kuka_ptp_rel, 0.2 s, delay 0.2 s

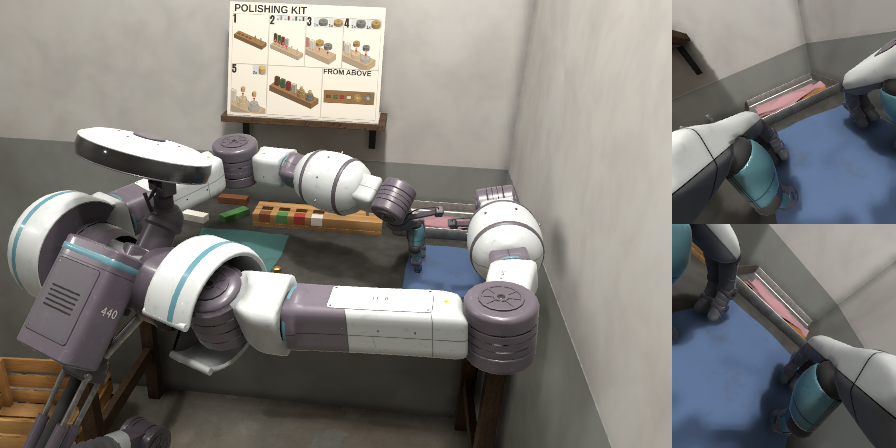R joints -26 105 73 100 82 -55 3, 814 -495 822, 10 -18 -98, 93 36 3, 46, tips 21 25 153, 30 91 155, 6 90 155. L joints 140 -5 -91 88 58 -96 118, 749 -323 822, 13 -17 -98, -92 -38 -5, 46, tips 22 -24 153, 30 -91 155, 6 -91 155. Torso joints 166. Base. Camera -586 -866 1582, 78 46 -43, 52 -85 3

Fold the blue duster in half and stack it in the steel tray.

R: PTP_REL {A1 0.05, A2 -0.01, A3 0.02, A4 0.03, A5 0.00, A6 -0.04, A7 0.03}
R: GRIP(28.6)
R: SET_thumb({thumb_x -0.3, thumb_y 3.1, thumb_z 0.2})
R: SET_index({index_x -0.3, index_y -4.0, index_z -0.5})
R: SET_middle({middle_x 0.0, middle_y -4.2, middle_z 0.0})
L: GRIP(23.6)
L: SET_thumb({thumb_x 0.1, thumb_y -1.9, thumb_z 0.2})
L: SET_index({index_x 0.0, index_y 3.5, index_z 0.0})
L: SET_middle({middle_x 0.0, middle_y 1.2, middle_z 0.2})
